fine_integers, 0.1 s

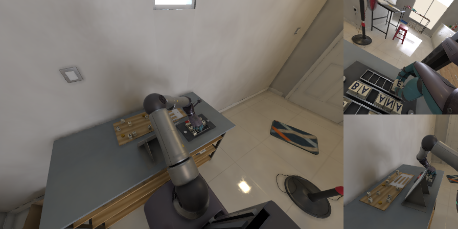R 389 -348 827, 0 -21 -98, -100 0 0, 18, tips 15 30 124, 23 62 125, 6 63 125, -10 43 56, -22 42 51. Base. Head -31 44. Camera 13 111 1517, 61 -36 -70, -51 -86 0
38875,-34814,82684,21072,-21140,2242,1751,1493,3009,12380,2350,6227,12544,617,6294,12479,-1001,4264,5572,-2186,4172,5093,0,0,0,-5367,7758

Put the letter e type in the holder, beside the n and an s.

38879,-34776,82464,20992,-21149,2243,285,1614,4182,12044,2248,5535,12345,565,5851,12325,-1013,4287,5549,-2109,4089,5176,16,0,-1,-5364,7757
